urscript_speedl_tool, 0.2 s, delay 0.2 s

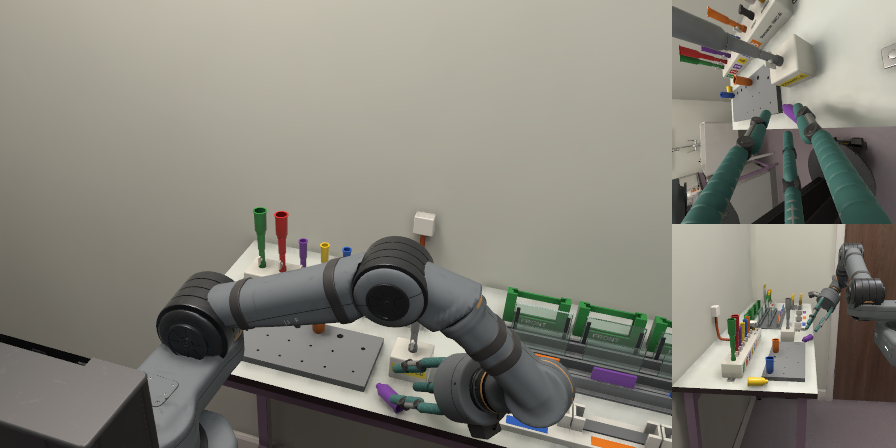R 134 755 771, -46 61 65, 88 39 26, 42. Base. Camera 1641, 1 50 87, 100 -2 0

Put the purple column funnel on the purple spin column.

speedl(in_tool([0.000, 0.000, 0.000, 0.00, 0.00, 0.00]), a=5)
rq_move(171)
set_base([0.000, 0.000, 0.00])
